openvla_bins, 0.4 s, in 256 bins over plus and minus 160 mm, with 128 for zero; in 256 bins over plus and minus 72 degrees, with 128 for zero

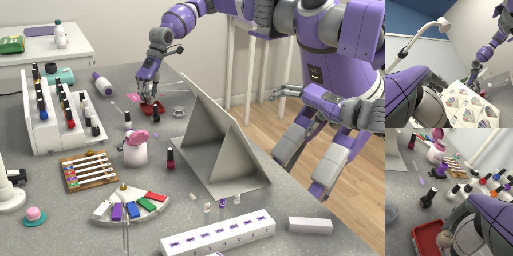R -153 -113 1360, -1 88 48, -49 41 -77, 19, tips 15 30 124, 24 64 125, 6 64 125, -10 42 56. L 243 -34 900, -46 38 80, 59 80 -5, 96, tips 15 12 123, 21 -106 124, 4 -106 125, -13 -107 122. Base. Camera 613, 1 -88 -48

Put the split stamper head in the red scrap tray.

131 143 134 128 128 128 58 128 120 130 128 132 129 128 132 129 128 128 128 128 128 128 128 128 128 255 128 128 128 128 128 128 128 128 128 128 128 128 128 128 128
